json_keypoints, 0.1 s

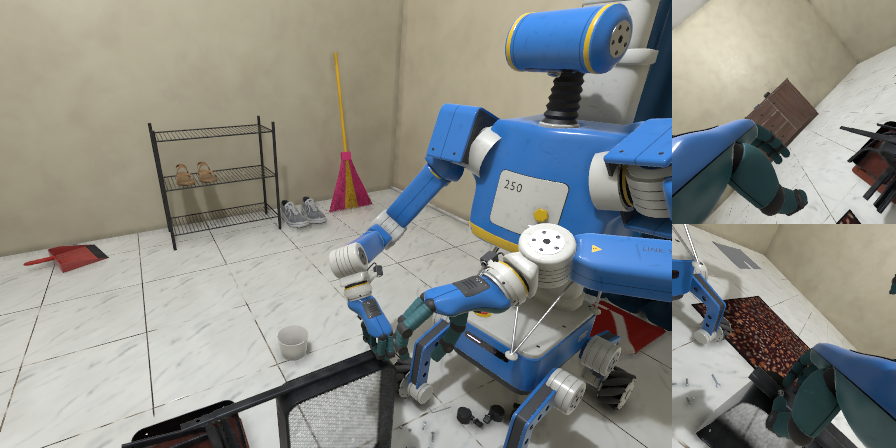R 485 -87 366, 0 0 -100, 13 99 0, 8, tips 18 30 106, 18 64 108, 6 44 74. L 601 128 594, 40 -13 -91, -86 28 -42, 50, tips 15 -15 124, 22 -79 125, 4 -80 125. Base. Camera 956 411 983, -54 -74 -40, -81 59 0
{"right": {"points": [485.6, -86.9, 486.5, 483.6, -100.8, 366.5, 487.4, -72.9, 366.5], "thumb": [17.6, 30.4, 106.2], "index": [17.9, 63.6, 107.6], "middle": [6.2, 43.6, 74.2]}, "left": {"points": [553.9, 144.5, 703.4, 571.3, 138.2, 579.8, 631.6, 118.5, 609.0], "thumb": [15.2, -14.5, 124.0], "index": [21.5, -78.9, 125.2], "middle": [4.2, -79.7, 124.9]}, "base": [0.0, 0.0, 0.000]}

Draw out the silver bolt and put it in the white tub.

{"right": {"points": [485.2, -86.1, 483.1, 483.2, -100.1, 363.2, 487.0, -72.2, 363.1], "thumb": [17.7, 30.6, 106.0], "index": [17.7, 63.7, 107.2], "middle": [6.1, 44.0, 74.6]}, "left": {"points": [553.9, 144.4, 703.3, 571.4, 138.1, 579.7, 631.7, 118.5, 609.0], "thumb": [15.7, -15.1, 124.0], "index": [21.6, -79.1, 125.2], "middle": [4.2, -79.6, 124.9]}, "base": [-0.1, 0.1, 0.000]}
